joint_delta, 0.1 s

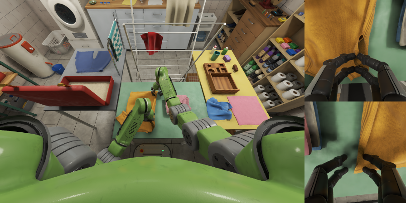R joints -15 32 3 60 146 114 67, 585 -46 840, 0 7 -100, 0 100 7, 37, tips 19 -26 147, 18 26 146, -18 26 147, -18 -26 147. L joints -32 -33 46 97 133 131 -105, 338 31 887, 8 -7 -99, -1 -100 7, 0, tips 19 9 144, 18 -6 143, -18 -6 143, -18 4 143. Torso joints 778. Base. Head 0 62. Camera 97 0 1605, 47 0 -88, 0 -100 0

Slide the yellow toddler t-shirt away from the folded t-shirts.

R499505491491511480511501t500499500i500501500m500501500r500499500 L501501500499500500499500t500479488i500527484m500526484r500474484 B500500500
